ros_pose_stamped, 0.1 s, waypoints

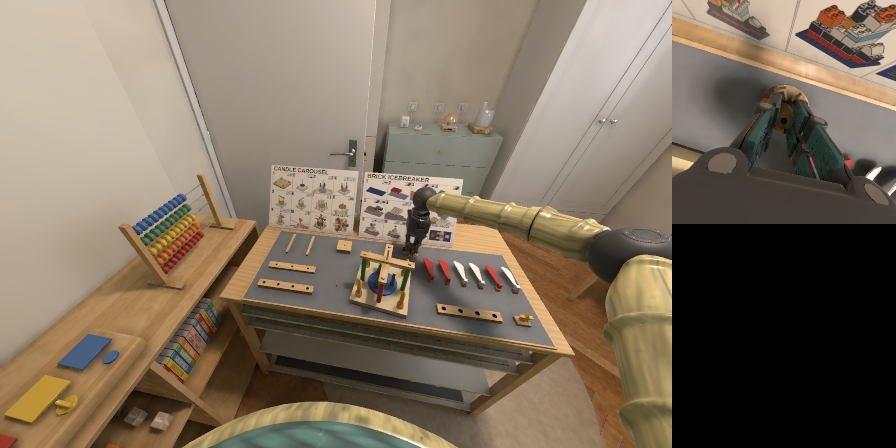R 890 -88 47, 1 0 -100, 12 -99 0, 19. Base. Camera 133 24 700, 76 22 -61, 28 -96 0
pose: {position: {x: 0.8902, y: -0.0878, z: 0.0475}, orientation: {x: -0.998, y: -0.059, z: -0.004, w: 0.002}}
gripper: {position: 0.0186}
base: {forward: 0.0000, left: 0.0000, turn_left: 0.000}

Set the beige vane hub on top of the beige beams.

pose: {position: {x: 0.8902, y: -0.0878, z: 0.0775}, orientation: {x: -0.998, y: -0.058, z: -0.006, w: 0.002}}
gripper: {position: 0.0105}
